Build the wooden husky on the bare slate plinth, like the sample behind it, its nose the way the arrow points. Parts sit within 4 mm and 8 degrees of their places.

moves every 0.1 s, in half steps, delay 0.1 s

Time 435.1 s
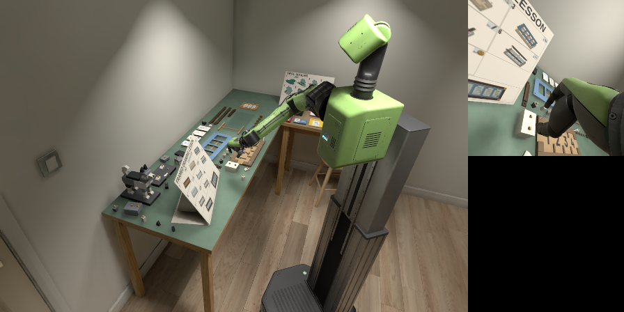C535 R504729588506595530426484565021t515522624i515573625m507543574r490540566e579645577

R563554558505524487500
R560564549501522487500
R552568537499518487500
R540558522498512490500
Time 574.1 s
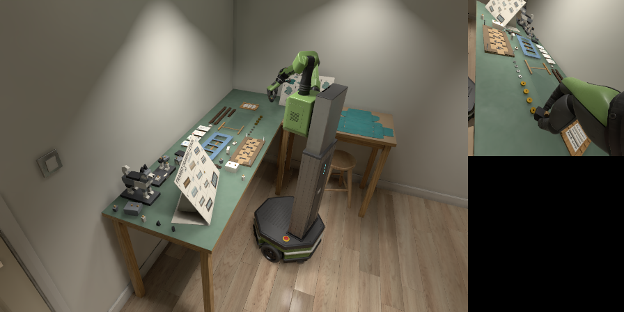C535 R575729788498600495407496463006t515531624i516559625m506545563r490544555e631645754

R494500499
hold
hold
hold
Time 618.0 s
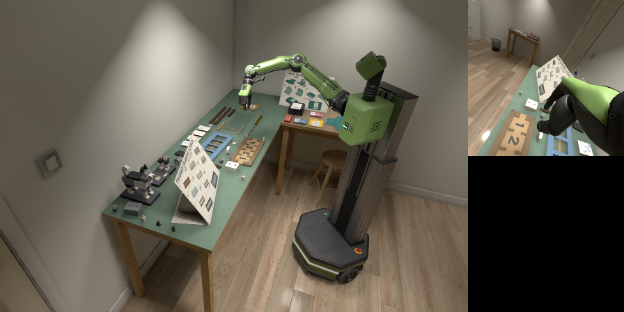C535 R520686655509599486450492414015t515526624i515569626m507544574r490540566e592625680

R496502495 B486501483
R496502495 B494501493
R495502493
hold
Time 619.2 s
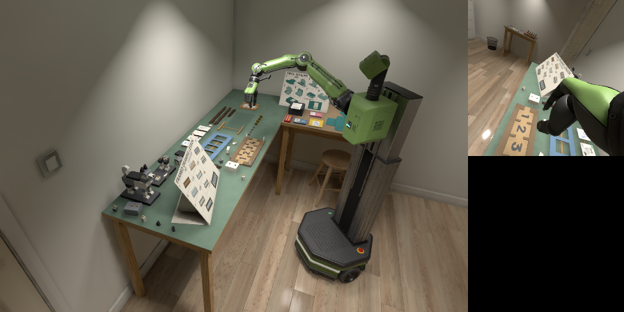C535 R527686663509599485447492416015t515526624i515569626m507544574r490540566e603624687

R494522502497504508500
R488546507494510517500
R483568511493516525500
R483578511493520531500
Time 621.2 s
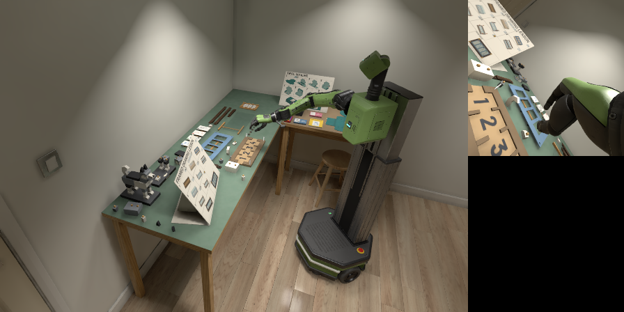C535 R531726660445581520416449481015t515526624i515569626m507544574r490540566e632696707

R445450496497536497500
R436450487492532490500
R431466483484526483500
R428486486481522480500
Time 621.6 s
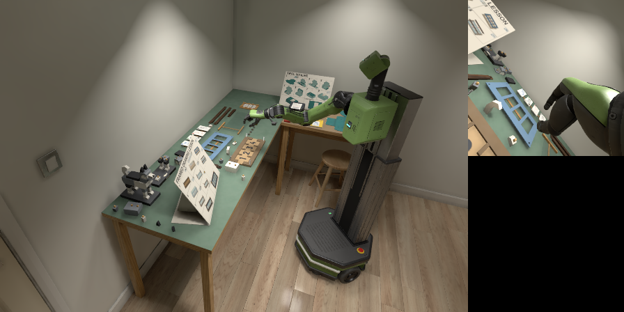C535 R519717658455585530412452504015t515526624i515569626m507544574r490540566e620719685

R434512503478522478500
R444534520477524479500
R452552536477528481500
R459560542478528483500
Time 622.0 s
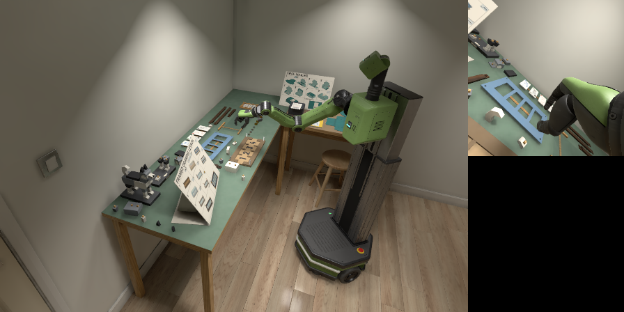C535 R507722658475595521408470526015t515526624i515569626m507544574r490540566e604719666

R467566546481528484500
R476570546481530484500
R484572545481530484500
R491572542481530486500
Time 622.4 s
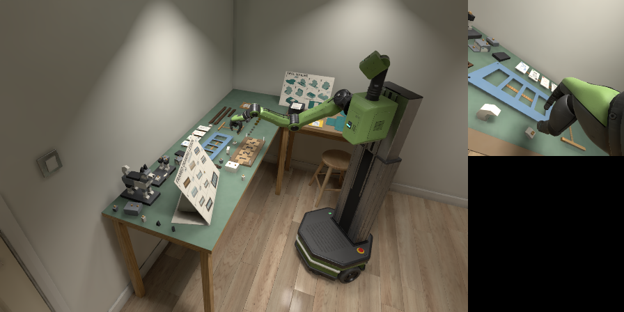C535 R500738668493599508415490551015t515526624i515569626m507544574r490540566e595714661

R498572538483530485500
R504570533483530483500
R507556523486524486500
R508538514493516492500
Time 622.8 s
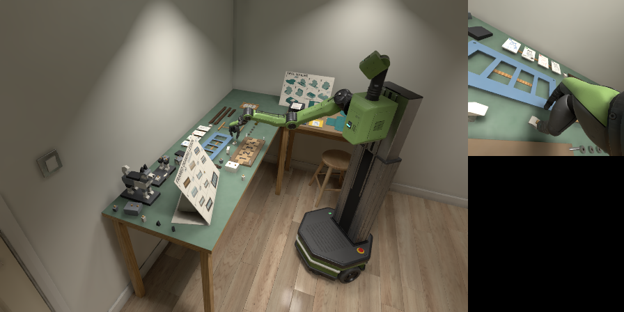C535 R500751674504600498426505567015t515526624i515569626m507544574r490540566e592710659

R507518508
R503504503499502498500
hold
hold
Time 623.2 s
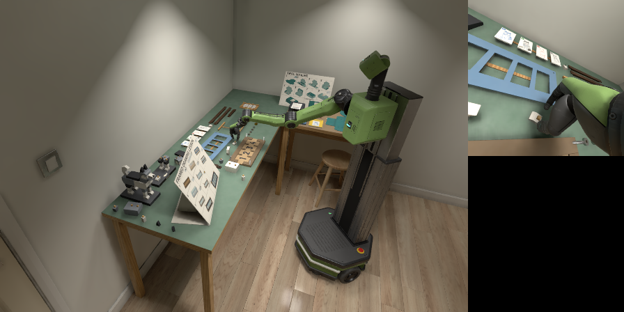C535 R501755675507600495429509570015t515526624i515569626m507544574r490540566e590709658

R499512498
R499524498501498502500
R500534500
R500536500498500501500
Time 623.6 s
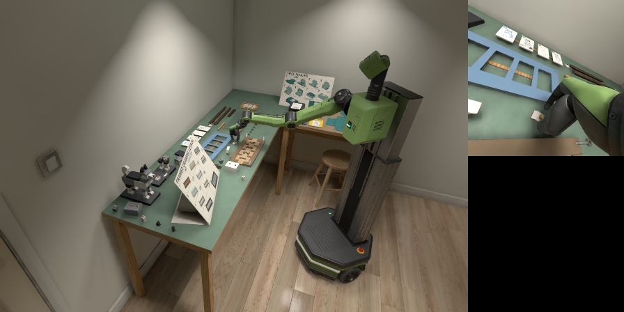C535 R501758675506600495429508570015t515526624i515569626m507544574r490540566e590709657

R500526500498500501500
R500514500
hold
hold
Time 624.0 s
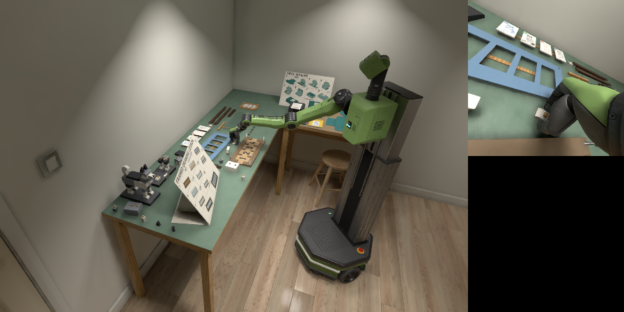C535 R501763675506600494429508570015t515526624i515569626m507544574r490540566e591710657

hold
Rt500504500i500495500
Rt500505500i500494500
Rt500505500
Rt500504500i501494500
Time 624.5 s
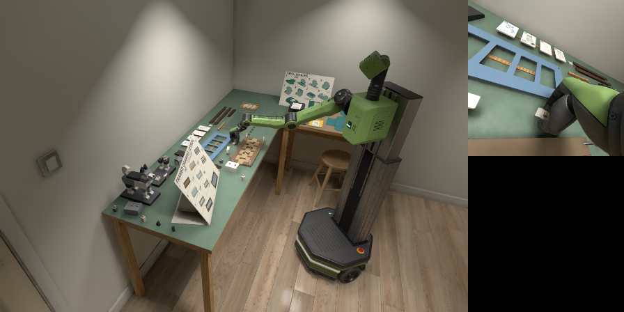C535 R501763675506600494429508570010t515529624i515564626m507544574r490540566e591710657

Rt500504500i501494500
Rt500502499i501495499
Rt500507498i501492497m500500498r500500498
Rt501512496i502489495m500500497r500500497
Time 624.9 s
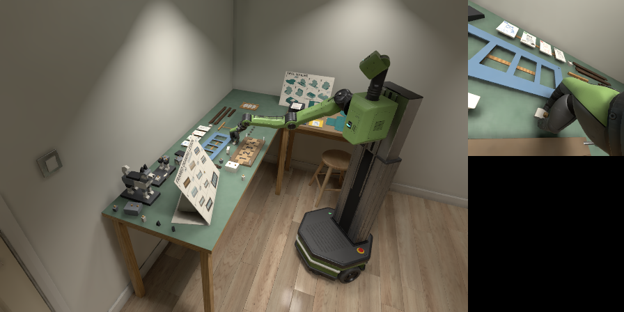C535 R501763675506600494429508570008t515530625i516562626m507544574r490540566e591710657

Ri501490496m500500497
Rt501513497i501489497m500500497r500500497
R500494500t501512497m500500497r500500497
R500486500m500500497
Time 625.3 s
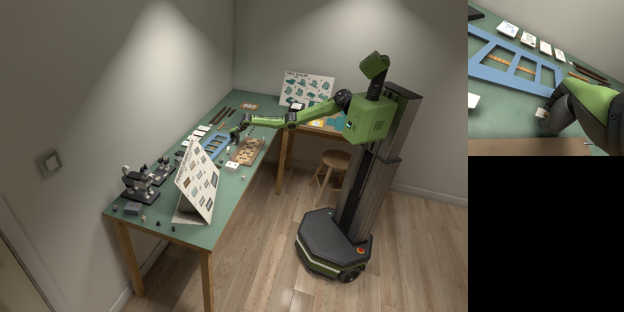C535 R501763675506600494429508570006t515531624i515562625m507544570r490541562e591710657

R500478500t501511497i502488496m500500497r500500497
R502466499502502499500
R502458499m500500497r500501497
R500470500
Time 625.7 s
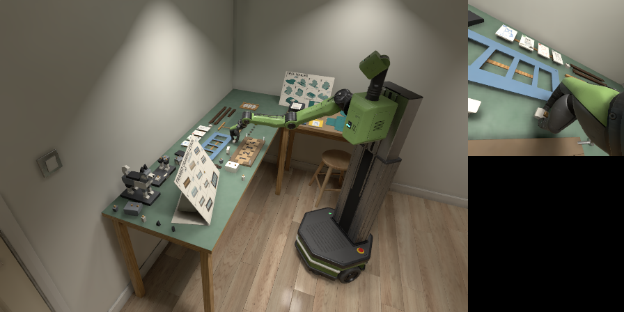C535 R501757675506600495429508570006t515531624i515561625m507544567r490541559e591709657

R499488498m500500497r500501498
hold
Rm500501498r500501499
R499498498
R498482494504494505500
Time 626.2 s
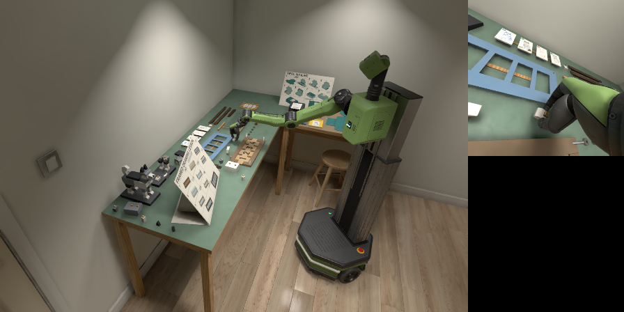C535 R501755675506600495429508570006t515531624i515561625m507544564r490542557e590709658

R493462488508484510500
R494444479513478512500
R497432471517472515500
R504428466517470517500
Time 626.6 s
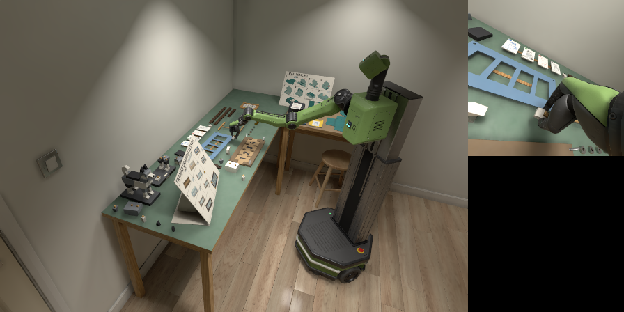C535 R500746672499600502421498561007t515531624i515561625m507545563r490542556e594712660

R509428462517470517500
R516430459519472516500
R523432456519472516500
R530434458519472516500
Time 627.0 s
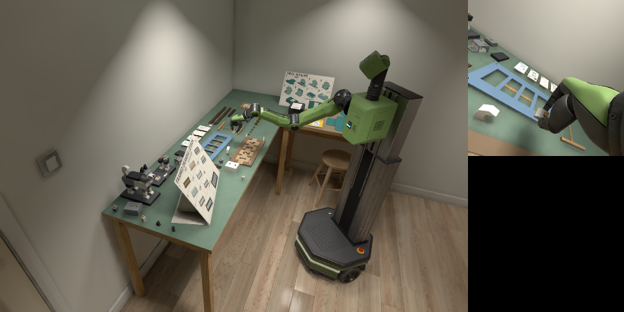C535 R501732666487598513412482544007t515531624i515561625m507545563r490543556e598716662

R537438459520472518500
R544446465520474518500
R552458475523476519500
R562478493523478521500
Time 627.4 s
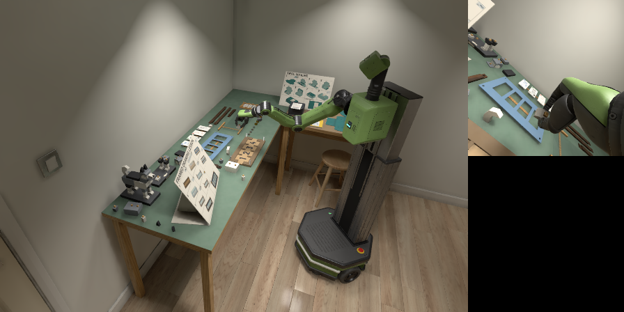C535 R510718658468592524409463519007t515531624i515561625m507545563r490543556e607720670

R566498508522478522500
R567522516516476519500
R562538516512474513500
R555548504504468505500
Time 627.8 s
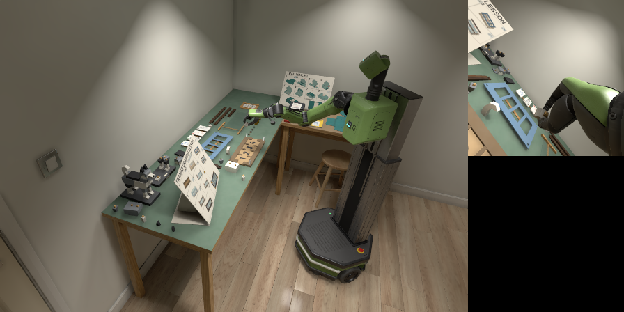C535 R522717659452582530414450500007t515531624i515561625m507545563r490543556e621718687

R547550488500464500500
R536544477496462495500
R526534474493462492500
R513520478491462493500
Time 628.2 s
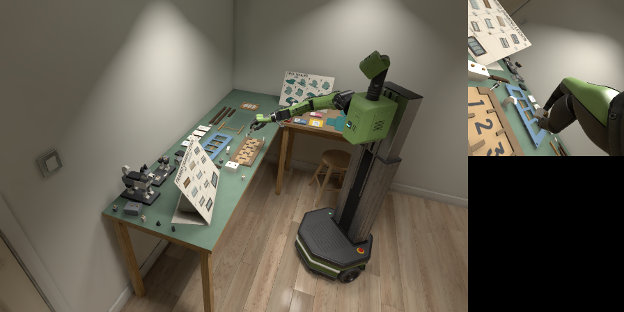C535 R531726658444581518417448478007t515531624i515561625m507545563r490543556e633699705

R501506480489464494500
R490492485488464492500
R484484487488462492500
R485476489490462491500
